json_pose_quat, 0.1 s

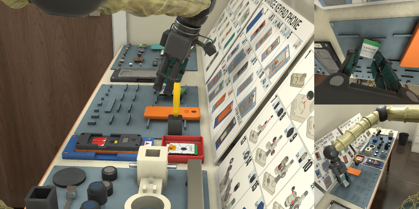R 684 143 43, -29 16 -94, -34 -94 -5, 39. Base. Camera 726 -852 404, -7 92 -39, 100 7 0
{"arm": {"position": [0.684, 0.143, 0.043], "rotation": [0.053, -0.972, 0.165, 0.159], "gripper": 0.039}, "base": [0.000, 0.000, 0.000]}

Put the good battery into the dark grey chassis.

{"arm": {"position": [0.678, 0.133, 0.056], "rotation": [0.050, -0.973, 0.157, 0.162], "gripper": 0.030}}
